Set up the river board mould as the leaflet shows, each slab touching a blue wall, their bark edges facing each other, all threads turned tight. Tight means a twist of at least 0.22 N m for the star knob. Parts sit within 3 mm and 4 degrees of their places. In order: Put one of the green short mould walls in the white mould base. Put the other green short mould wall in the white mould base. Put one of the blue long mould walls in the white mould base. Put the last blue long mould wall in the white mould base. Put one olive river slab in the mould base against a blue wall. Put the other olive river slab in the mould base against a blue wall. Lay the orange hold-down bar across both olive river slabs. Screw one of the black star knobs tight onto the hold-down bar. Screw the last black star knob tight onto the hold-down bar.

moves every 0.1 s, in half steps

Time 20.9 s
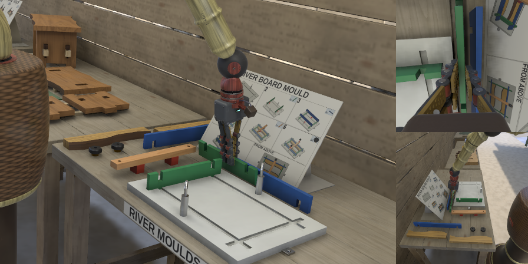C519 R539635615512599509578485561011e463487596

R495406492500502500500
R495406482502508502500
R491416465502516504500
R488430449502524506500
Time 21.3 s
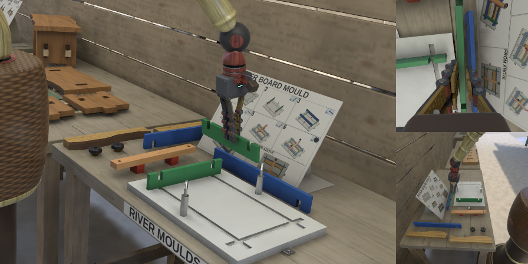C519 R539618612512599509580485558011e457474592

R483450433503530508500
R483466425503534510500
R480484421503536510500
R482490421503538508500
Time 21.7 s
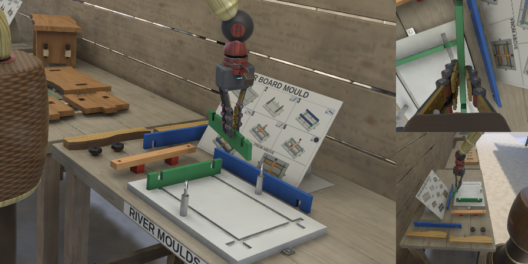C519 R536610597509599509592488538011e454468584

R484494421501538508500
R486496421501538508500
R492496422501536508500
R497496424501536508500
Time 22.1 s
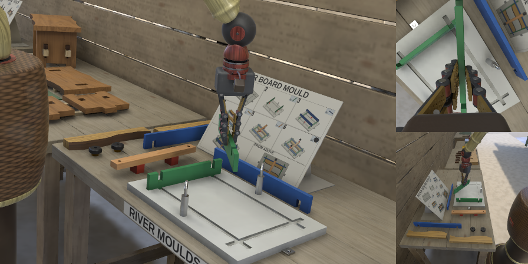C519 R533609578505599509600494508011e454468575

R505494423501536508500
R507496425501538508500
R513496427500538506500
R517496427498536506500
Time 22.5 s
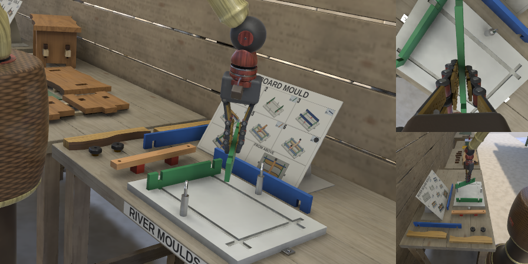C519 R534609564502600509599500483011e456470567

R521496426499536508500
R527496430499538508500
R533496429498538506500
R535498429498536506500
